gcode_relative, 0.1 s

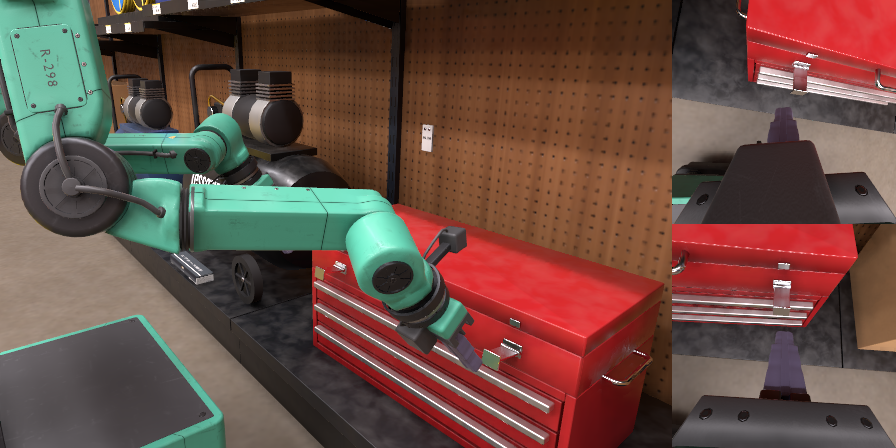R 444 -439 241, 65 -1 -76, 1 -100 2, 0. L 428 -29 272, 45 -17 -88, 24 -92 30, 0. Camera -33 -800 613, 56 76 -32, 80 -59 0

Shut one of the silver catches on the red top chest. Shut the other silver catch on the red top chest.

T1 G91 G1 X5.9 Y0.8 Z1.0 A0.9 B2.1 C0.8 S0.0
T2 G91 G1 X5.3 Y-10.8 Z2.0 A3.3 B-2.3 C-4.1 S0.3
